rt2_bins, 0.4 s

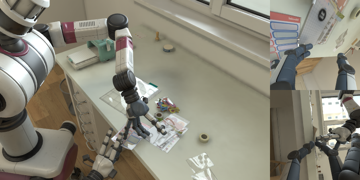R 563 -62 2, 38 92 7, -3 -7 100, 0, tips 0 -10 146, 23 98 133, 0 6 148, -23 98 133. L 674 -26 51, 44 -42 -79, 82 -17 55, 79, tips 0 76 145, 23 -15 147, 0 -21 147, -23 -102 129. Camera 760 -662 835, -15 74 -65, 98 17 -3

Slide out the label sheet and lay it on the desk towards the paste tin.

0 129 130 128 128 128 128 255 128 128 128 128 126 129 128 128 128 128 127 129 128 128 128 128 128 128 94 128 128 128 128 128 128 128 128 128 128 128 128
